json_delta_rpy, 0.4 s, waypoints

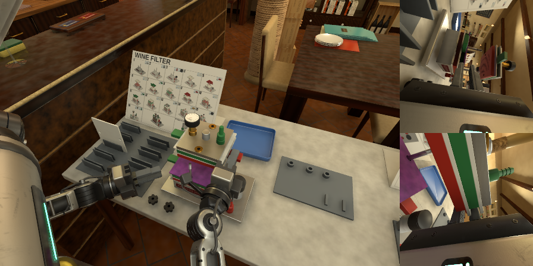R 489 94 192, 86 52 -1, 2 -1 100, 11. L 314 240 94, 97 -23 0, 1 0 100, 14. Base. Camera 192 -179 662, 40 59 -70, 82 -57 -1

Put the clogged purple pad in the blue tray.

{"right": {"position": {"x": 85.0, "y": -140.7, "z": 5.3}, "rotation": {"roll": 1.2, "pitch": 0.3, "yaw": -0.2}, "grip": 0.00}, "left": {"position": {"x": -0.3, "y": -0.2, "z": 0.2}}, "base": {"forward": 0.1, "left": 0.0, "turn_left": 0.0}}
